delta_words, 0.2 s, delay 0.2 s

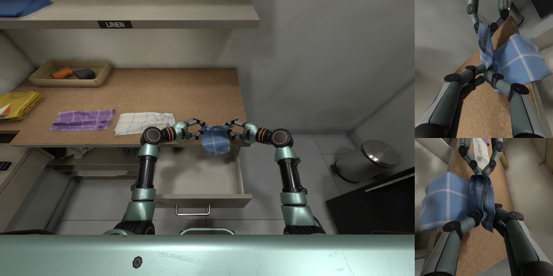R 92 554 443, -75 38 55, 0 -82 57, 0, tips 0 -5 146, 12 4 147, -12 4 147. L -22 554 447, 79 35 50, 0 82 -58, 0, tips 0 11 146, 12 -4 147, -12 -5 147. Base. Head 0 55. Camera 1425, 0 82 57, 100 0 0

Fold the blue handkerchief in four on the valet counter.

R up 4 away 12 tipaway 0 open 1t500526484i500480489m500478488 L up 3 away 14 tipaway 0 open 1t500472483i500522488m500522488 B500500500 E500499
